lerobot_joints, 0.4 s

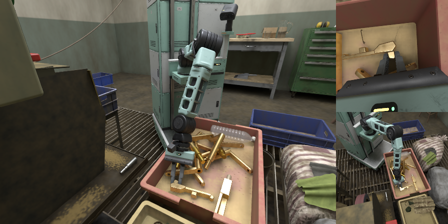R joints 10 71 -20 90 140 12 64, 798 -399 21, 42 -29 -86, -56 -83 0, 19. Torso joints 354. Camera 1241 -557 538, -87 25 -42, 28 96 -1
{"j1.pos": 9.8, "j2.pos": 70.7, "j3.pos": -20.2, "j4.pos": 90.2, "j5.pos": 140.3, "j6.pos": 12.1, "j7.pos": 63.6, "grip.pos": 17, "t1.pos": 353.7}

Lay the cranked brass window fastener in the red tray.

{"j1.pos": 9.8, "j2.pos": 71.1, "j3.pos": -20.0, "j4.pos": 89.8, "j5.pos": 140.3, "j6.pos": 12.0, "j7.pos": 63.7, "grip.pos": 26, "t1.pos": 353.8}
